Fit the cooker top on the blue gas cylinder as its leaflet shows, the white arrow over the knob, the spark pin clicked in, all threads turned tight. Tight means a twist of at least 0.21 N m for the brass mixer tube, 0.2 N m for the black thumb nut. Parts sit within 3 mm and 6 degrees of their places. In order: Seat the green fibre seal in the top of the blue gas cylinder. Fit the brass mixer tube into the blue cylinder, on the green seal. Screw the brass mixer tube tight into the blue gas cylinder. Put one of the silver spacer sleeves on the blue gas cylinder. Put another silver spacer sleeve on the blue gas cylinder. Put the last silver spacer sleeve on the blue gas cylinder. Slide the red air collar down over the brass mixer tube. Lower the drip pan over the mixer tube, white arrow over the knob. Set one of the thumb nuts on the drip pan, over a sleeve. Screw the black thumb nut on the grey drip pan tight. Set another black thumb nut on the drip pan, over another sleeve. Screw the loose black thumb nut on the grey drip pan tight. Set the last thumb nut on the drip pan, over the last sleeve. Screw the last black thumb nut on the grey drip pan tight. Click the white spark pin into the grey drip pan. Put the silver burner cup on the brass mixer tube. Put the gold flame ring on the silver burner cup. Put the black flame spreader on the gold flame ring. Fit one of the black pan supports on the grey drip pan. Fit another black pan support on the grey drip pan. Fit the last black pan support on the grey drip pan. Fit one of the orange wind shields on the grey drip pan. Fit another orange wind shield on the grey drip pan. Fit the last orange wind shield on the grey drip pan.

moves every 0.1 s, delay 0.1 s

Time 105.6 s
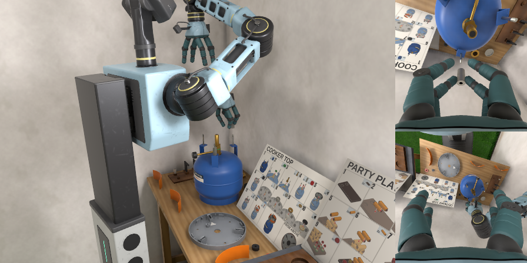C518 R499529553499600500442500581112t519434631i519566631m481566631r481434631e543509502 L528603598517598512442501581023t519519631i519481631m481486629r481514629e450561623

hold
hold
hold
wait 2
L500499498
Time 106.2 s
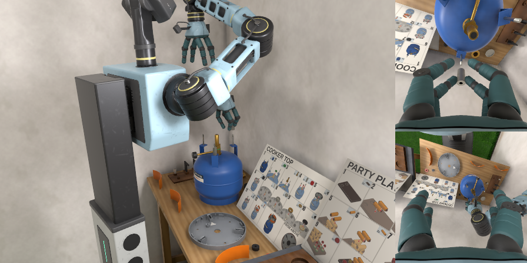C518 R499529553499600500442500581112t519434631i519566631m481566631r481434631e543509502 L528605598517598512442501581023t519519631i519481631m481486629r481514629e450562623

hold
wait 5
L499504499
L499508499
L499512500
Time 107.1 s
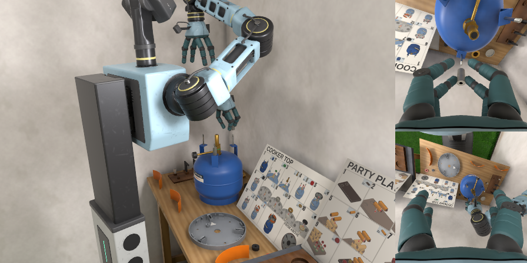C518 R499529553499600500442500581112t519434631i519566631m481566631r481434631e543509502 L528605598517598512442501581023t519519631i519481631m481486629r481514629e450562623

L499513500
L499512499
L499510499
L500508498
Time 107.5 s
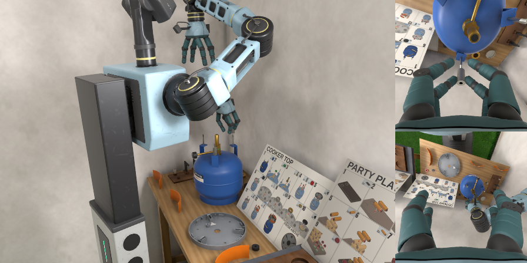C518 R499529553499600500442500581112t519434631i519566631m481566631r481434631e543509502 L528609599517598512442501581023t519519631i519481631m481486629r481514629e449564623

L500507498
hold
hold
L499500499
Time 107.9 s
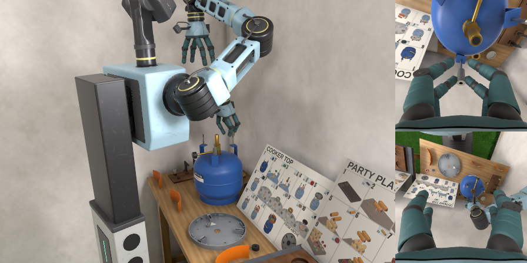C518 R499529553499600500442500581112t519434631i519566631m481566631r481434631e543509502 L528612598517598512442501581023t519519631i519481631m481486629r481514629e449565622

hold
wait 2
L500503499
L500508499
L500513498
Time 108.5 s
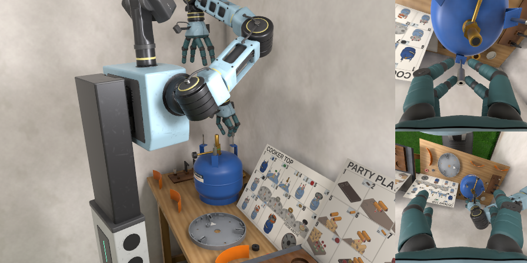C518 R499529553499600500442500581112t519434631i519566631m481566631r481434631e543509502 L528612599517598512442501581023t519519631i519481631m481486629r481514629e449565622

L499516498
L499518499
L499520499
L499518499
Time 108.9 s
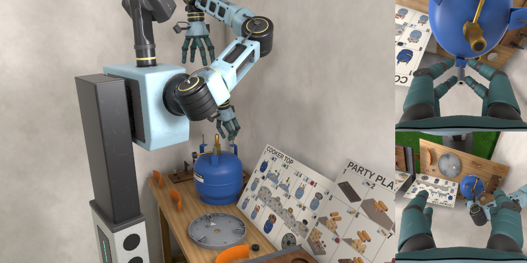C518 R499529553499600500442500581112t519434631i519566631m481566631r481434631e543509502 L528617598517598512442501581023t519519631i519481631m481486629r481514629e448567622

L500514499
L500509498
L500505499
hold
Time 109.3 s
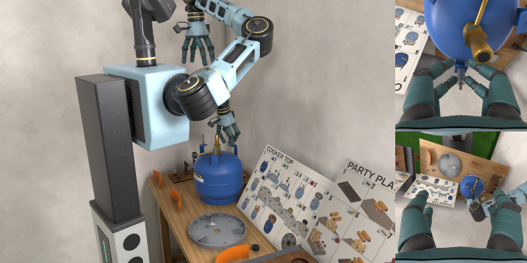C518 R499529553499600500442500581112t519434631i519566631m481566631r481434631e543509502 L528623599517598512442501581023t519519631i519481631m481486629r481514629e448569621

hold
L499500499
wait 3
Lm500495500r500505500
Lm500496499r500504499
